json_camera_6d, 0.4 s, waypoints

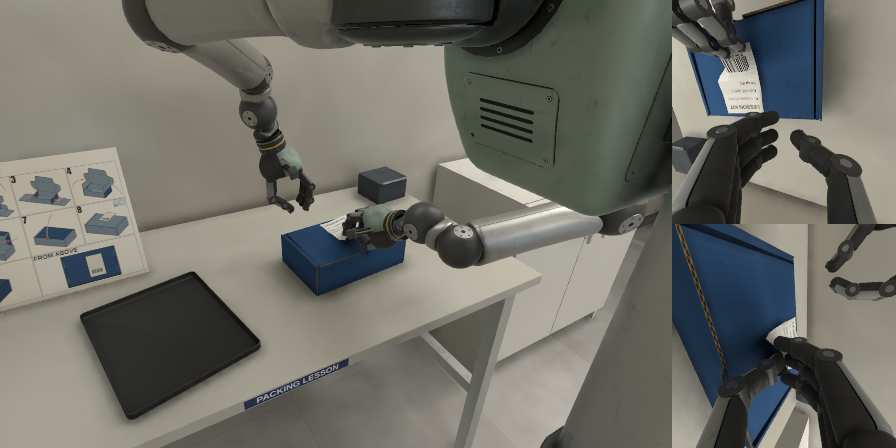R 44 12 942, -49 6 87, -24 -97 -7, 0, tips 0 -6 145, 23 -2 144, 0 7 147, -23 1 144. L -95 -49 962, 27 78 57, -87 44 -19, 13, tips 0 16 145, 23 -15 146, 0 -14 146, -23 -14 146. Base. Camera 577, 2 -88 -48
{"right": {"position": [0.044, 0.012, 0.942], "rotation": [-0.837, 0.244, -0.491, -0.242, -0.968, -0.069], "gripper": 0.000, "thumb": [0.000, -0.006, 0.145], "index": [0.023, -0.002, 0.144], "middle": [0.000, 0.007, 0.147], "ring": [-0.023, 0.001, 0.144]}, "left": {"position": [-0.095, -0.049, 0.962], "rotation": [0.403, 0.449, -0.797, -0.875, 0.444, -0.192], "gripper": 0.013, "thumb": [0.000, 0.016, 0.145], "index": [0.023, -0.015, 0.146], "middle": [0.000, -0.014, 0.146], "ring": [-0.023, -0.014, 0.146]}, "base": [0.000, 0.000, 0.000]}

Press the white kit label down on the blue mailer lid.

{"right": {"position": [0.047, 0.013, 0.934], "rotation": [-0.836, 0.241, -0.493, -0.234, -0.969, -0.078], "gripper": 0.000, "thumb": [0.000, -0.008, 0.145], "index": [0.023, -0.001, 0.144], "middle": [0.000, 0.008, 0.147], "ring": [-0.023, 0.003, 0.144]}, "left": {"position": [-0.094, -0.049, 0.962], "rotation": [0.403, 0.450, -0.797, -0.875, 0.445, -0.192], "gripper": 0.013, "thumb": [0.000, 0.017, 0.145], "index": [0.023, -0.015, 0.146], "middle": [0.000, -0.013, 0.146], "ring": [-0.023, -0.014, 0.146]}, "base": [0.000, 0.000, 0.000]}
